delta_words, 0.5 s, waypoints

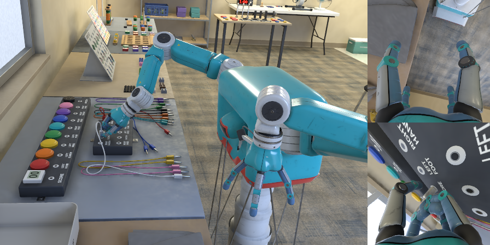R -280 664 1337, -71 70 -7, 24 15 -96, 28, tips 0 -25 124, -12 0 96, 0 16 123, 17 0 76. L 199 481 705, 0 100 0, 31 0 95, 126, tips 0 73 123, 73 0 123, 0 -73 123, -73 0 123. Base. Camera 1506, 3 41 91, 100 -6 0

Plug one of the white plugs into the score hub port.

R right 27 up 26 near 3 close 5t500502499i494500488m500496499r500500504 L right 0 B500500500
